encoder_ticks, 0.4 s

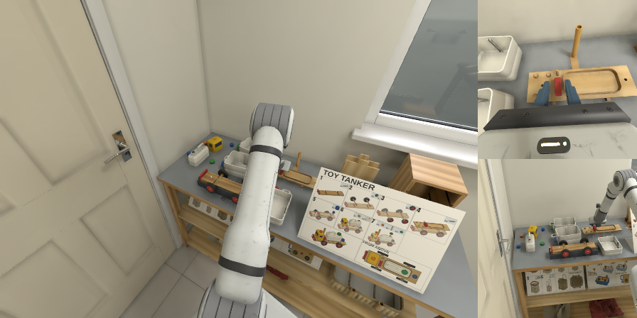R joints 67 51 96 37 -15 153, 313 -678 839, 13 -71 -70, -98 -18 0, 30. Torso joints 491. Base. Head -51 39. Camera -22 83 1534, 49 -60 -63, -78 -63 0
2807,2625,3145,2470,1872,3787,30,491,0,0,2048,1469,2491

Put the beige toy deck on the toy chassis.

2810,2669,3108,2444,1868,3811,27,491,0,0,2048,1469,2491
